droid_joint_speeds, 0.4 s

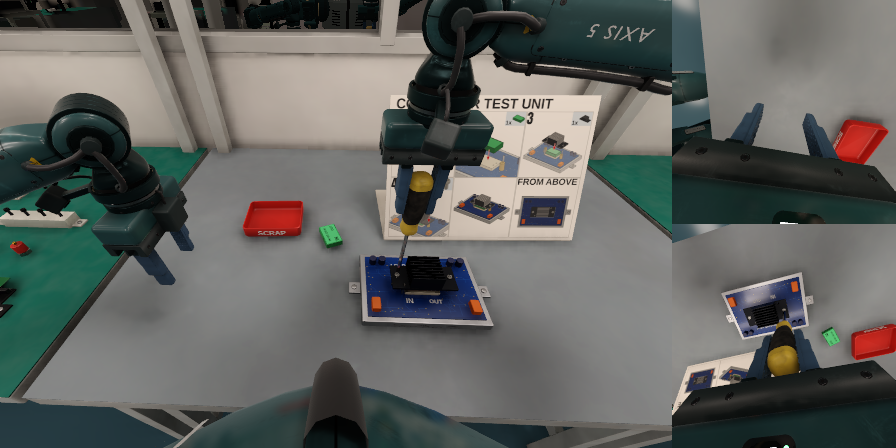R joints 114 34 -95 106 -68 93 -107, 408 -109 1012, 0 0 -100, 3 100 0, 29. L joints 79 61 -69 121 -89 101 -34, 384 250 918, 0 -1 -100, 100 -4 0, 56. Torso joints 315. Base. Head 0 43. Camera 112 0 1248, 73 0 -68, 0 -100 0

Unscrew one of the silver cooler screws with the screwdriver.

[0.18, -0.03, -0.23, -0.01, 0.11, -0.15, 2.12, 1.00, -0.01, 0.00, 0.00, 0.00, -0.01, -0.01, 0.00, 0.49, 0.003, 0.000, 0.000, 0.000, 0.00, 0.00]
